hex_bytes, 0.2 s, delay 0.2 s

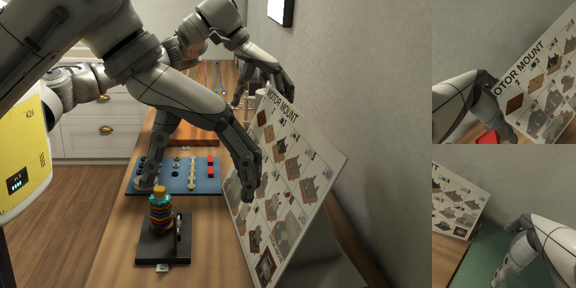R -19 234 428, 0 100 0, 99 0 -13, 104, tips 9 -10 133, 25 112 135, 7 113 135, -11 113 131. L 111 292 911, 0 100 0, -99 0 13, 104, tips 9 10 133, 25 -110 136, 6 -113 135, -11 -113 131. Base. Camera 536, 1 40 92, 100 -2 0

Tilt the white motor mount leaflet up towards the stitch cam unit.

8048078028008008000008008008008008008008008008008008008007FC7F980580080080000080080080080D7FE7F48008008008008008007937ED800
